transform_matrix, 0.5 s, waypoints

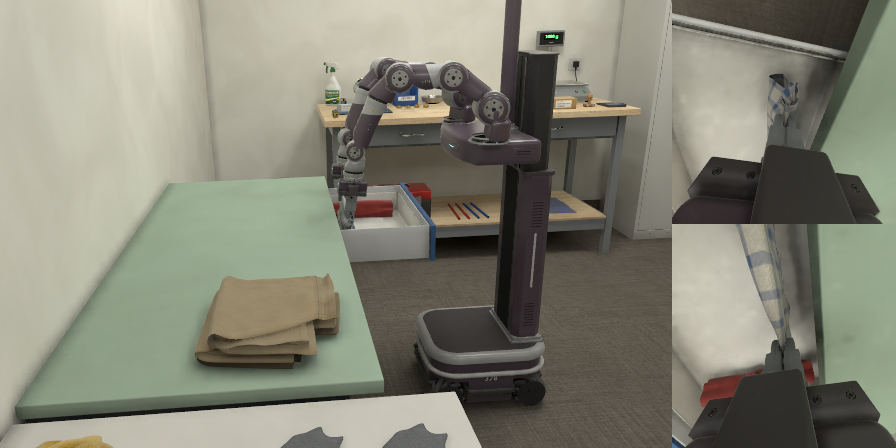R 520 -86 133, 11 3 -99, 99 1 11, 7. L 511 122 131, 10 -1 -100, 100 1 10, 5. Base. Camera 683 2052 759, -6 -94 -32, -100 7 -2
right matrix: -0.012 0.993 0.114 0.520 1.000 0.009 0.030 -0.086 0.028 0.115 -0.993 0.133; gripper: 0.007
left matrix: -0.006 0.995 0.097 0.511 1.000 0.007 -0.011 0.122 -0.011 0.097 -0.995 0.131; gripper: 0.005
base: 0.000 0.000 0.000

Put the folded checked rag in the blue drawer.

right matrix: -0.012 0.990 0.144 0.443 0.999 0.006 0.037 -0.086 0.035 0.144 -0.989 0.061; gripper: 0.008
left matrix: -0.003 0.991 0.130 0.433 1.000 0.006 -0.021 0.121 -0.021 0.130 -0.991 0.061; gripper: 0.000
